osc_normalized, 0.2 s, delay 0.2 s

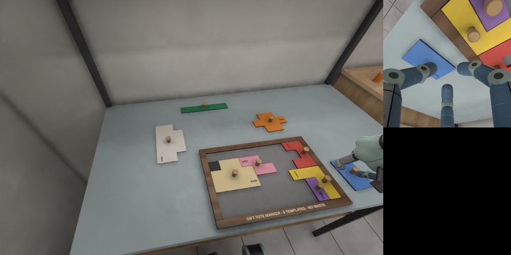R 260 -307 82, 20 -20 -96, 93 35 11, 33, tips 0 -25 146, 21 12 146, -21 12 146. Base. Camera 81 197 528, 67 -12 -73, -17 -99 0

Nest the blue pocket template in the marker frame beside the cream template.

[0.022, -0.126, -0.066, 0.149, 0.112, -0.130, 0.54, 0.000, 0.000, 0.000, 0.000, 0.000, 0.000, 0.000, 0.000, 0.000, 0.000, 0.000, 0.000]
